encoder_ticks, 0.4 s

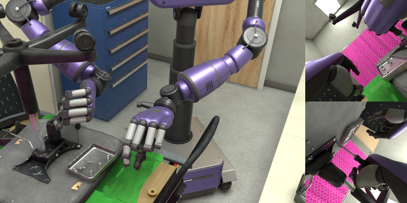R joints -2 71 -46 120 -57 -86 25, 576 -756 925, 35 -93 12, 94 35 2, 0, tips 61 113 179, 36 73 111, 9 70 112, -18 66 103, -39 65 96. L joints 54 -19 -98 52 140 39 -77, 754 -480 793, 57 -42 -71, -52 49 -70, 25, tips 26 -46 218, 37 -119 220, 3 -76 130, -17 -71 116, -37 -69 104. Torso joints 506. Camera 1647 -705 1605, -81 26 -52, 29 96 2
2026,2850,1526,3413,1403,1067,2334,0,61,113,179,36,73,111,9,70,112,-18,66,103,-39,65,96,2667,1833,930,2639,3637,2492,1174,25,26,-46,218,37,-119,220,3,-76,130,-17,-71,116,-37,-69,104,506

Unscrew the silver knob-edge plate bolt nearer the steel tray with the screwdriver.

2026,2851,1526,3414,1405,1068,2335,0,61,115,178,35,73,111,9,71,111,-18,66,102,-38,66,95,2667,1833,930,2639,3637,2492,1174,25,26,-46,218,36,-118,219,3,-76,130,-18,-71,116,-36,-69,104,506
